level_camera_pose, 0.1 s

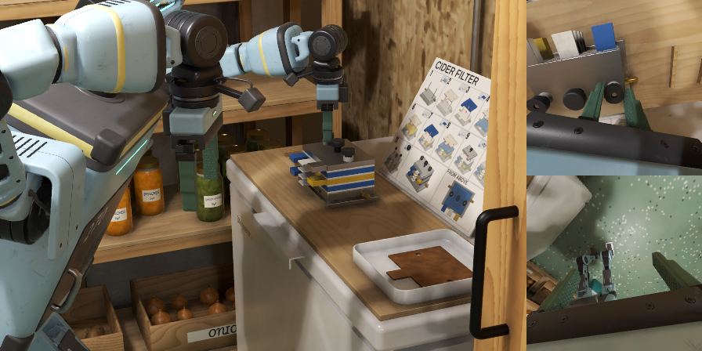R -100 446 1144, 0 100 0, -17 0 -99, 110. L 127 617 1885, 0 100 0, 8 0 100, 30. Base. Camera 748, -1 35 94, 100 3 0
R475612536500600500483500401110 L532654721500600500508500600030 B500500500

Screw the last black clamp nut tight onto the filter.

R475611536 L532654721500600500518500598037
